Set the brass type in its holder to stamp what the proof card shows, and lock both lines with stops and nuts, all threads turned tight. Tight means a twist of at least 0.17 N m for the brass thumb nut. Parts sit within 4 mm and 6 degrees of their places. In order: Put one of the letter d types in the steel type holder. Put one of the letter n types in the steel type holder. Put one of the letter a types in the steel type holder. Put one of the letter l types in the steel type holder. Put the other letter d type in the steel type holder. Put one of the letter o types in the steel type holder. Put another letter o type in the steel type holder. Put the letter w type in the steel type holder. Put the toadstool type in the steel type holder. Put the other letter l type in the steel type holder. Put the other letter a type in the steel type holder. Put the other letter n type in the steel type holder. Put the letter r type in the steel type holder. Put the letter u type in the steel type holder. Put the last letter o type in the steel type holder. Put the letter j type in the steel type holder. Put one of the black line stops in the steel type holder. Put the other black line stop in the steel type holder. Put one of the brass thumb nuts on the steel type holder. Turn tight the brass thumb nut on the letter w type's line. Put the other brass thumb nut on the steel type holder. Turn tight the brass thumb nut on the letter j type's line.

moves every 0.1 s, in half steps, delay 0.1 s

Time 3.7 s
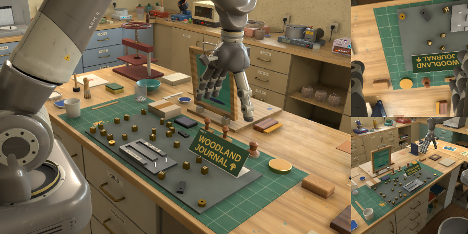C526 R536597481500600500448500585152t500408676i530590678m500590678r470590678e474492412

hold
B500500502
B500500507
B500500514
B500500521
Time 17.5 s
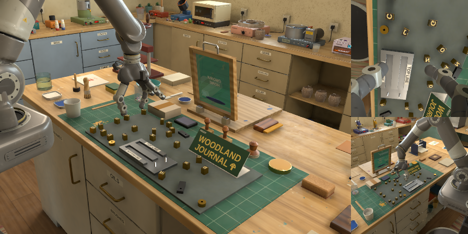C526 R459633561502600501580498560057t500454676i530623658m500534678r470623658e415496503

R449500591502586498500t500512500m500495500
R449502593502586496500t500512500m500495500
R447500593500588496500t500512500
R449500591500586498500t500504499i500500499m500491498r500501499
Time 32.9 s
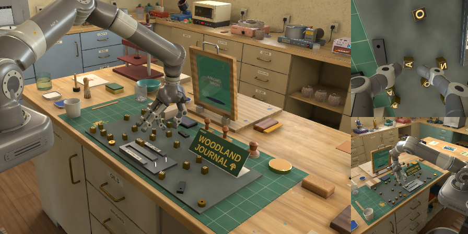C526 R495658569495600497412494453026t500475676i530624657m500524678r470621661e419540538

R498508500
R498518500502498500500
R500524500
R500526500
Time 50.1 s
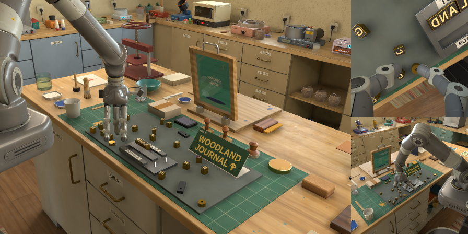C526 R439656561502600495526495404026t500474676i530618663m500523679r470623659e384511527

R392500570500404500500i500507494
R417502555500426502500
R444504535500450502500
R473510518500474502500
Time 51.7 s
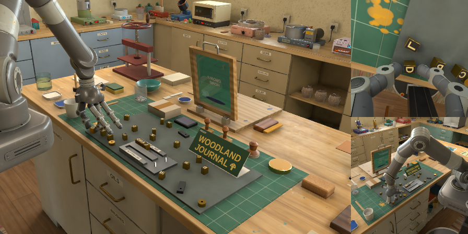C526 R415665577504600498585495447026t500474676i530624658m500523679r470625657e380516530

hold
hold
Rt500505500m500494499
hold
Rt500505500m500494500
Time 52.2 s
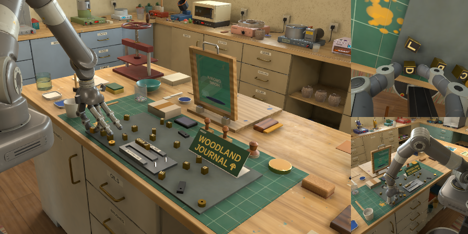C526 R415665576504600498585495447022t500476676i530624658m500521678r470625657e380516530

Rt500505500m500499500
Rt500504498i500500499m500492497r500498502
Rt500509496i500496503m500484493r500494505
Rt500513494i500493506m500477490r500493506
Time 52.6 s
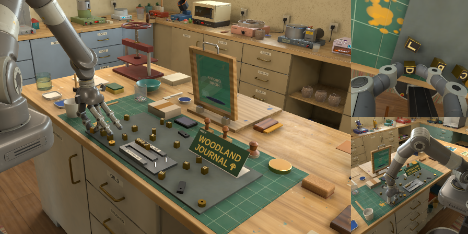C526 R415665576504600498585495447017t500479676i530622659m500519678r470624658e380516530

Ri500493506m500479491r500493506
R500490500t500513495i500494504m500479491r500492506
R500470500i500494504r500492506
R504456498500502500500i500495503r500492506
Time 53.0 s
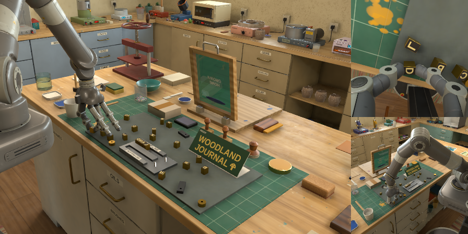C526 R415663576504600498585495447015t500480675i530612668m500518677r470615665e379514529

R510452495500508500500i500493504r500492505
R527464482498524500500i500493504
R554484463498546500500i500493504r500497502
R581498445500570500500i500494503r500496502
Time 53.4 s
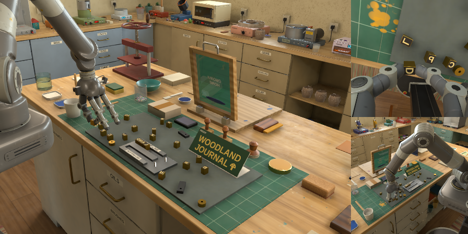C526 R419655574504600497577495436015t500480675i530604672m500518677r470605671e380510525

R602500434500586500500
R610498426500594500500i500496502r500497501
R612500424500596500500i500496502r500497501
R610500424500596500500i500496502r500496502
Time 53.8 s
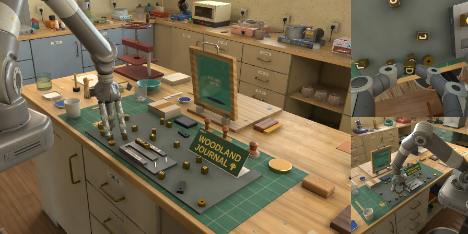C526 R442655559501600496521495402015t500480675i530599675m500518677r470602673e389511527

R612500426500596498500r500495502
R608500428498592498500r500495502
R602500432500588498500
R585500443500572498500
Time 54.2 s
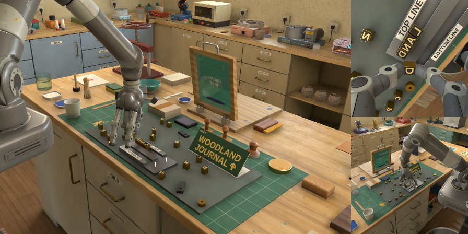C526 R465655543498600496451495413015t500480675i530596676m500518677r470596676e400517531

R558504461500548500500
R529510480500526500500
R510520493500510498500
R502520498
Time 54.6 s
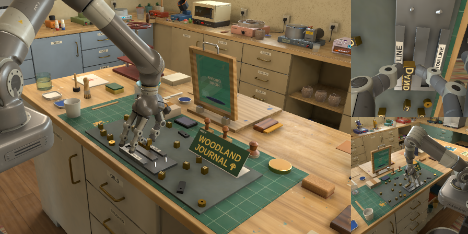C526 R476657535496600497425495434015t500480675i530596676m500518677r470595676e406522532

R500512498
R500502500
hold
R498498500500500500500
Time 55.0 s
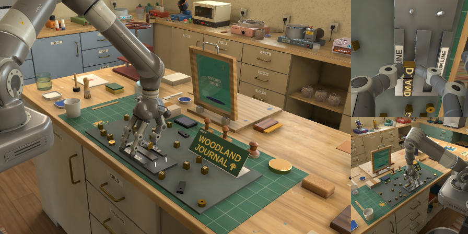C526 R477659535497600497425496434015t500480675i530596676m500518677r470595676e406523533

R498500500
R500502502500500502500
R500504502
R500506502
R498508500
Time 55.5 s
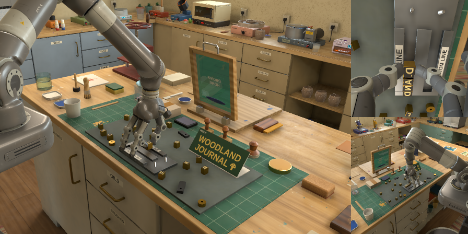C526 R476660535496600497425495434015t500480675i530596676m500518677r470595676e407523533

R498510500
R498508502
hold
R498500502
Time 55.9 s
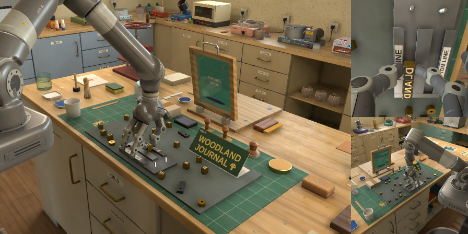C526 R476661536496600497425495434015t500480675i530596676m500518677r470595676e407524534

hold
hold
R498500500500498502500t500510497i500499500m500484494r500499500
Rt500503499m500494498
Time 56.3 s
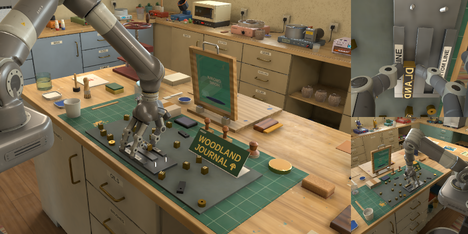C526 R476661536496600497425495434015t500480675i530595676m500518677r470595676e407524534

R500498502500500500500t500499500i500501500m500501500r500501500
R500496502t500498500i500501500m500502500r500501500
R500488500t500497500m500503500
R506480502
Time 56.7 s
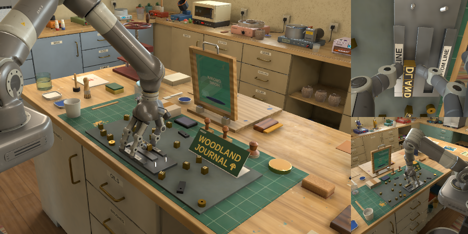C526 R476660536496600497425495434020t500477676i530596676m500521678r470596676e407524534

R535484514500494500500i500508496m500502500r500508496
R566494530500490500500t500498500i500516491m500502500r500517491
R590500539498486500500i500517490r500520488
R599500543500484500500i500515490r500516489
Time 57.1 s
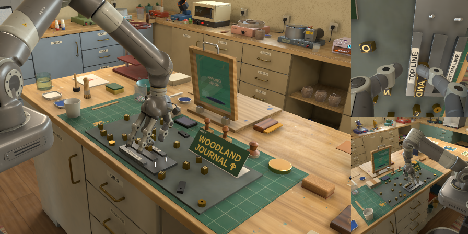C526 R489658542496600496430494429024t500475676i530609669m500523678r470610668e414528534

R584500537502486500500i500512491r500513490
R562500527502490500500i500511491r500509493
R533500514r500506495
hold
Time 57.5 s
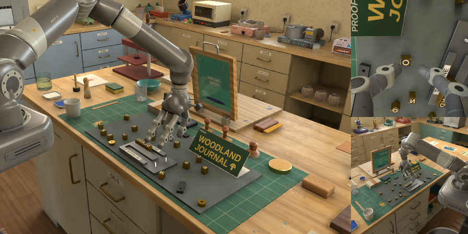C526 R502658548496600495436494424025t500475676i530622659m500523678r470624658e424536534

Ri500502498
Rr500503497
R500502500i500501499
R500510500
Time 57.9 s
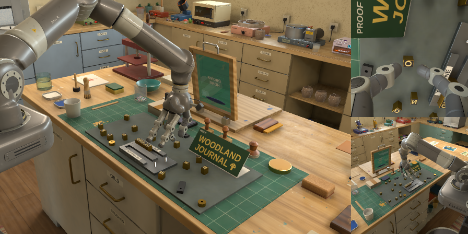C526 R502658548496600496436494424025t500475676i530624657m500523678r470622659e424536534

R500520500500498498500
R500526500
R500526500
R500518500
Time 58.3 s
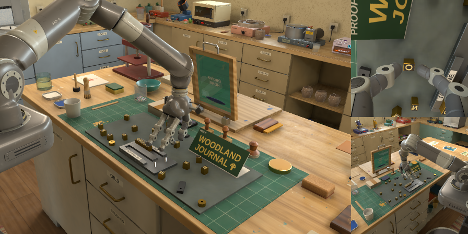C526 R502663548497600496436495423025t500475676i530624657m500523678r470622659e425538535

R500510500
R500504500
hold
hold
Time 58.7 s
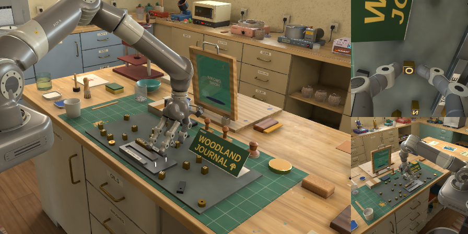C526 R502665548497600496436495423025t500475676i530624657m500523678r470622659e425539535

Rt500504500m500496500r500502498
Rm500495500
Rt500504500
Rt500504500m500495500r500503497
Rt500502499m500496498
Rt500507497i500495505m500488495r500500499
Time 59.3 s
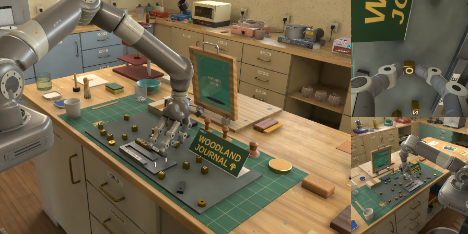C526 R502665548497600496436495423018t500478676i530624657m500519678r470621660e425539535

Rt500512495i500493506m500481492r500497503
Rt500514495i500493506m500480492r500494505
R500496500i500492506m500480492r500493505
R500482500i500492506r500493505
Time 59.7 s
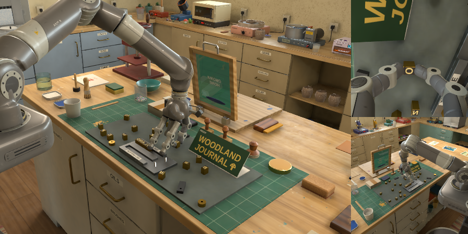C526 R502665548497600496436495423015t500479675i530617663m500518677r470615665e425539535

R496470498i500492506r500494504
R475470481500504500500i500492505r500494504
R448480463500510500500i500492505r500494504
R423488448500516500500i500493504r500494503
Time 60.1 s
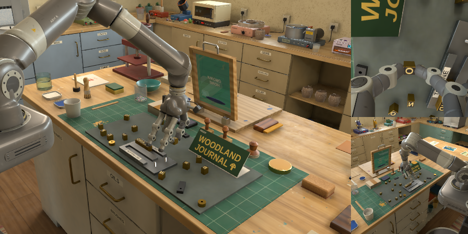C526 R497659544497600496434495425015t500479675i530607670m500518677r470607671e420532534

R413496441500518500500i500493504
R423500446498516500500i500494503r500497501
R442500459498512502500i500495502r500495502
R469500480498506502500i500496502r500494503
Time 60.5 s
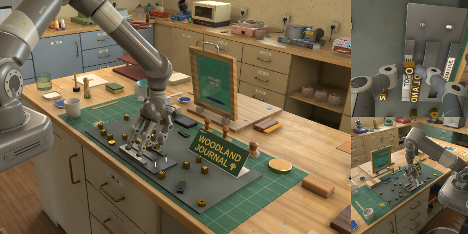C526 R480659533497600497425496434015t500479675i530599674m500518677r470601673e410523532

R492500492i500496502r500494503
hold
hold
R500502502
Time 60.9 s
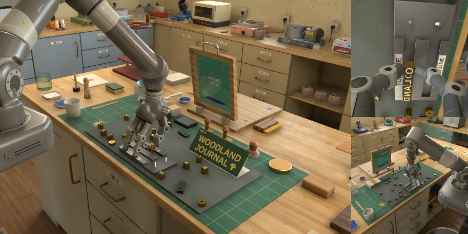C526 R479659532496600496425495434015t500479675i530596676m500518677r470596676e409523532

R500504502
R500508502
R498508502
R498510502
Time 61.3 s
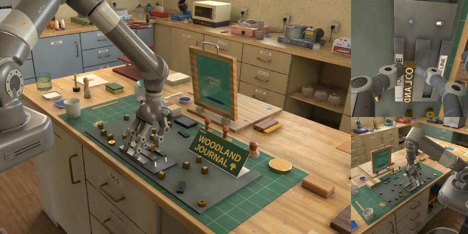C526 R479660532496600496425495434015t500479675i530596676m500518677r470596676e410524533

R498510502
R498506502
R498500502
hold
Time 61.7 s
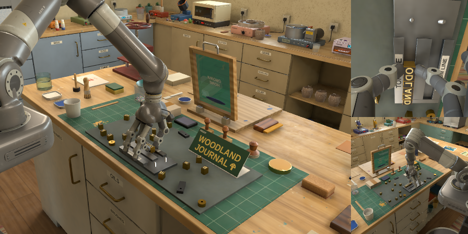C526 R479662533496600496425495434015t500479675i530596676m500518677r470596676e410525533

hold
Rt500510496i500499500m500485494r500499500
Rt500503499m500495498
Rt500499500i500501500m500501500r500501500
R500496500t500498500i500501500m500502500r500501500
R500486500t500497500m500502500
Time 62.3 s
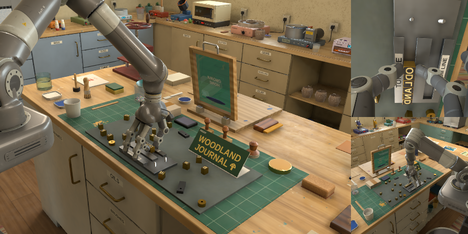C526 R479661533496600496425495434019t500478675i530596676m500520678r470596676e409524533

R500476504500498500500
R499478524500486500500i500505497m500502500r500505497
R499486552500468500500t500498500i500516491m500502500r500516491
R501494586500446500500i500517490m500502500r500521487
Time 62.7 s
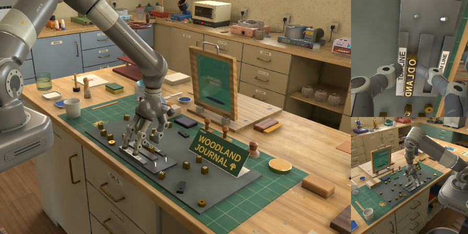C526 R479657538497600496433495426023t500476675i530601673m500522678r470601673e407522533

R502500610500430502500i500516490r500518488
R501502620500424502500i500514490r500513490
R503502618500426500500i500511491r500509493
R500500606502434500500i500508493m500501500r500506495
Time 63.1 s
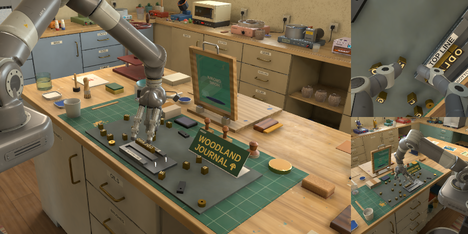C526 R479657564499600494483494402025t500475675i530620661m500523678r470622660e408528536

R499500584502446500500
R501504548502468500500
R501508516r500503497
hold
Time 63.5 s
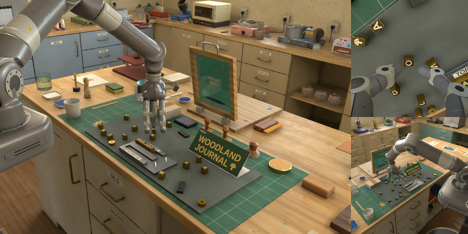C526 R479658576500600494509494401026t500474675i530624657m500524678r470621660e410532538

hold
R500500500502500500500
hold
R500502498
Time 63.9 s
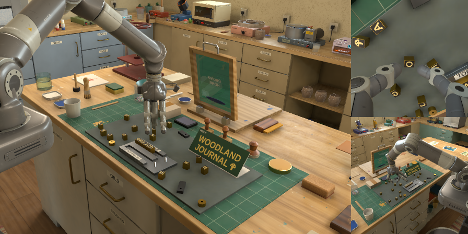C526 R479658576500600495509495401026t500475675i530624657m500524678r470622659e410532537

R498510498
R498520498
R500526498500498498500
R500526500
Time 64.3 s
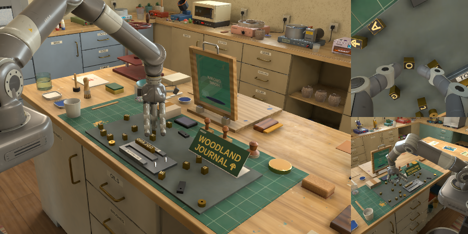C526 R479662575501600495510495401026t500475675i530624657m500524678r470622659e411534538

R498520500
R500512500
hold
hold
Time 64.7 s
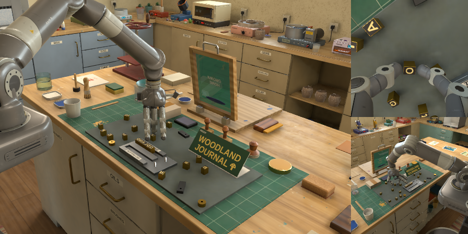C526 R479665575501600495510495401026t500475675i530624657m500524678r470622659e411536539

hold
Rt500504500m500496500r500503497
hold
Rm500496500
Rt500504500m500496500r500503497
Rt500499500m500496500
Rt500502500m500496499r500503497
Rt500507497i500494505m500488495r500500499
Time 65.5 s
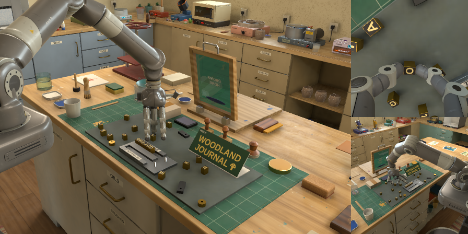C526 R479665575501600495510495401019t500477676i530624657m500519678r470621660e411536539

Rt500513495i500493506m500482492r500496503
R500490500t500514495i500492506m500481492r500494505
R500472500t500514495i500492506m500481492r500494504
R500456494500504500500i500492506r500496503
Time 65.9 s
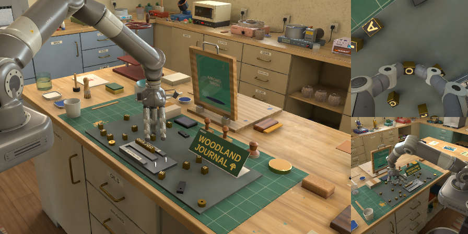C526 R479664575501600495510495401015t500479675i530617663m500518677r470613667e411534538

R501452484500510500500i500492505r500496502
R504464458500524500500i500492505r500494504
R506482424500544500500i500492505r500496503
R506496397500560502500i500492505r500494503
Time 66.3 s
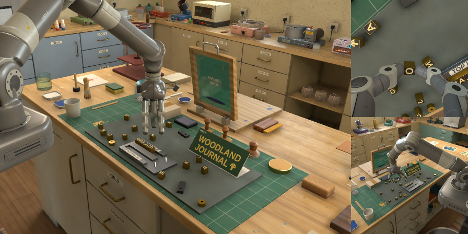C526 R479655569501600495496495400015t500479675i530607670m500518677r470608670e408526535

R508500385500566502500i500492505r500498501
R510500383500568500500i500493504
R508500385498568500500r500497502
R506500399498560500500
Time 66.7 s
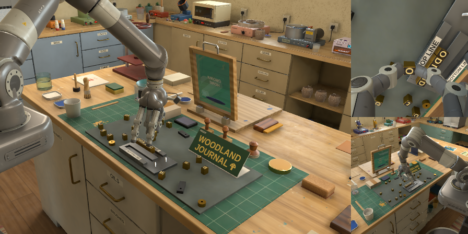C526 R481655544498600497448496415015t500479675i530598675m500518677r470605672e409521531

R506504422498546500500
R505512450498528500500i500499500r500499500
R503522478
R500522496
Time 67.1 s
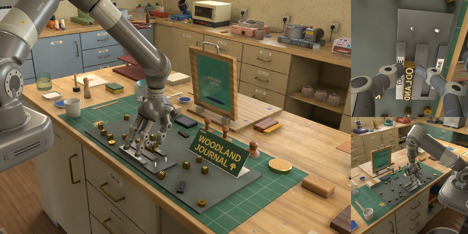C526 R482657529497600497425496434015t500479675i530596676m500518677r470600674e412522531

Ri500498501r500498501
hold
R500498500500500500500
hold
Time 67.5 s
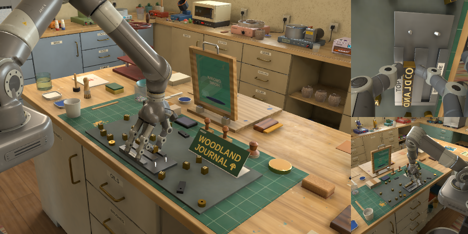C526 R482659529497600496425495434015t500479675i530595676m500518677r470599675e412523531

R500502502
R498502502
R498504502500500502500
R498506502
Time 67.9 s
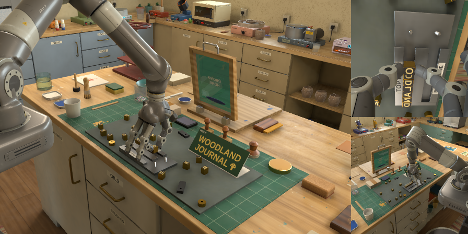C526 R482659529496600496425495434015t500479675i530594677m500518677r470599675e412523532

R500508500
R500508500
R498506502
R496504504
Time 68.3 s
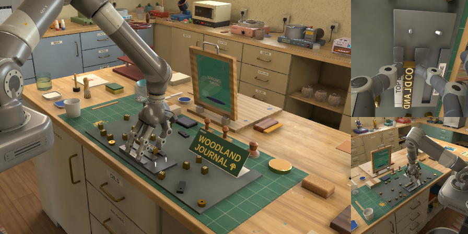C526 R482661529496600496425494434015t500479675i530594677m500518677r470599675e413524532

hold
hold
Rt500510496m500485494r500499500
Rt500503499m500495499
Rt500499500m500501500r500501500
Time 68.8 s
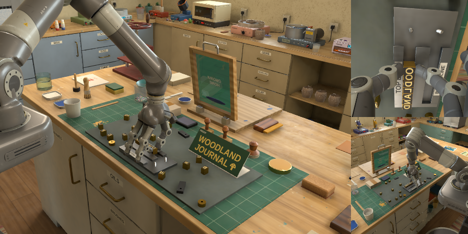C526 R481662530496600496425494434015t500479675i530594677m500518677r470598675e413524532

R500496500t500498500m500502500r500501500
R500488500t500497500m500502499
R502480498500504500500
R514484491500520500500t500498500i500509496m500502500r500507496
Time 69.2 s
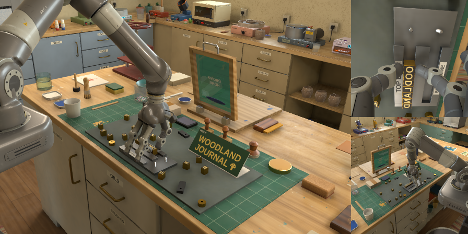C526 R481660530496600497425495434020t500477675i530594677m500521677r470599675e412523532

R529492480500538500500i500517491m500502501r500514491
R550498467500564500500t500498501i500522486m500502501r500515491
R566500456500586500500i500518487r500515490
R573500452500594500500i500512491m500501500r500512490
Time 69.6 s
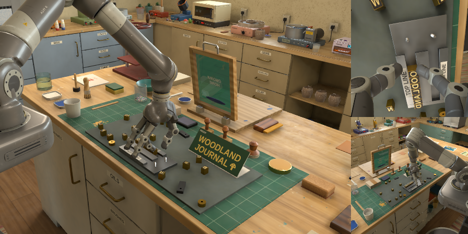C526 R489658525495600498406495467024t500475676i530612667m500523678r470613667e417529533

R573500452500596500500i500509493r500507494
R571500452500594500500r500505496
R566500456500586500500r500508493
R546500467500562498500i500501499r500505496e528542504
